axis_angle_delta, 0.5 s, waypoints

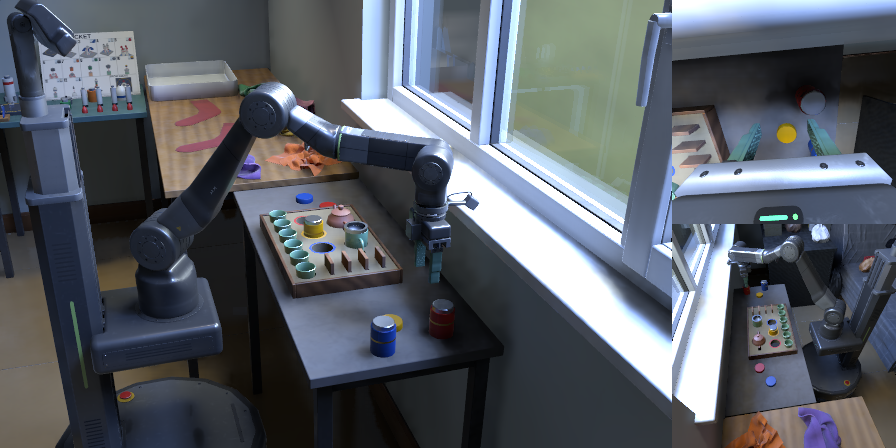R 573 -379 867, 0 0 -100, -2 -100 0, 66. Base. Camera 4 -1598 1584, 26 87 -42, 96 -29 0

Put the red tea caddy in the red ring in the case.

position: 1.7 -5.7 -2.6; rotation: -0.88 -0.45 -0.17 0.4
base: 0.0 0.0 0.0
